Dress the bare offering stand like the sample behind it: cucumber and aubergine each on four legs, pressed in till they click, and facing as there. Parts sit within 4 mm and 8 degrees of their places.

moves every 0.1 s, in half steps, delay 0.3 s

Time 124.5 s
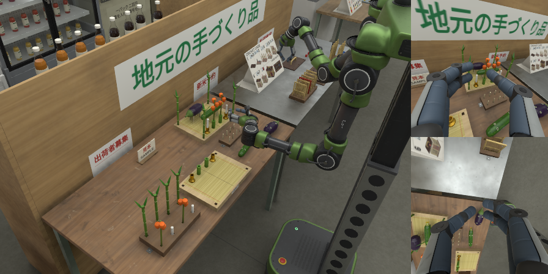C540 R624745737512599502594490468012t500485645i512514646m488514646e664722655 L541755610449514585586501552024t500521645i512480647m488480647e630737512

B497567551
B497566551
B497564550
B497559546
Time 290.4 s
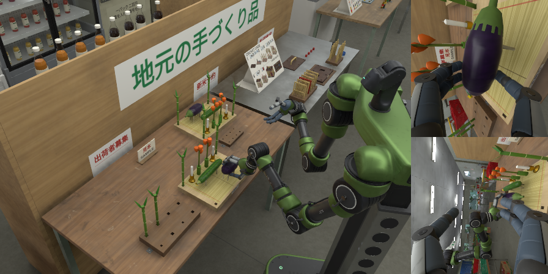C540 R589763620415503447492598518075t500453645i512545647m488545647e643798568 L537812566433559545548581466053t500534645i512463647m488464646e608791475

L504504498516500491500
L504512498527502485500
L504516496527502485500
L502514496
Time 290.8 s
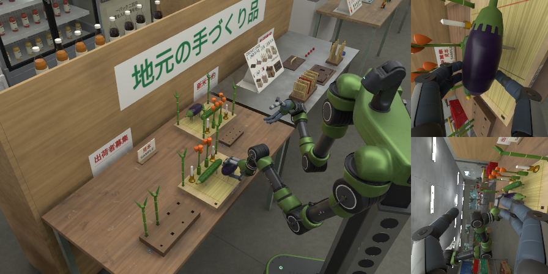C540 R589763620415503447492598518075t500453645i512545647m488545647e643798568 L537812566432558545548581466053t500534645i512463647m488464646e608791475

L502510498
Lt500488498i500510499m500511499
L502502500t500496500i500504500m500504500
L502500498t500501500i500499500m500499500
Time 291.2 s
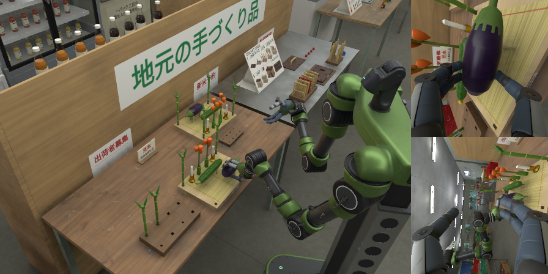C540 R589763619415503447492598518075t500453645i512545647m488545647e643798568 L538815566437557553553581476053t500534645i512463647m488464646e608793471

Lt500502500i500498500m500498500
Lt500503500i500497500m500497500
Lt500503500i500496500m500496500
Lt500510500i500492500m500491500
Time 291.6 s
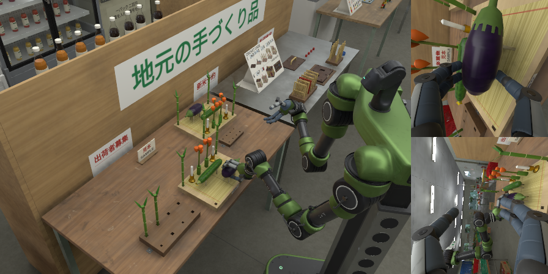C540 R589763620415503447492598518075t500453645i512545647m488545647e643798569 L538816566437557553553581476057t500536645i512462647m488462647e608793470

Li500494500m500494500
Li500497500
Lt500502500
L510492492
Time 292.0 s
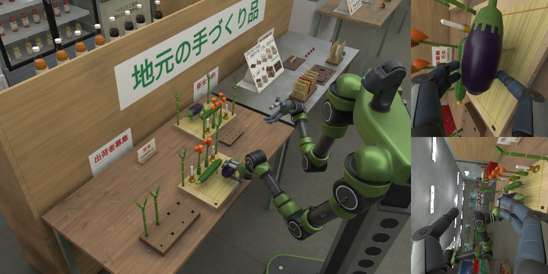C540 R589763620415503447492598518075t500453645i512545647m488545647e643798568 L538816566437557553553581476070t500543645i512456647m488456647e608793470

L523478479
L539466467
L547456458
L526456445508494500500t500491500i500508500m500508500
